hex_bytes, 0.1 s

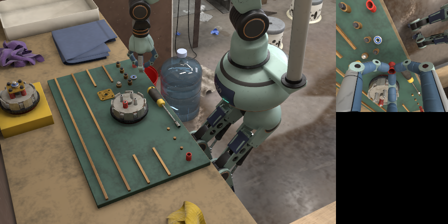R -96 833 1174, 0 100 0, 84 0 -54, 13, tips 0 -15 132, 12 7 132, -12 7 132. Base. Camera 940, 0 67 74, 100 0 0

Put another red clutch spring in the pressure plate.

6F88167E88037FF7A4FFF800800800800800800800800800800800800
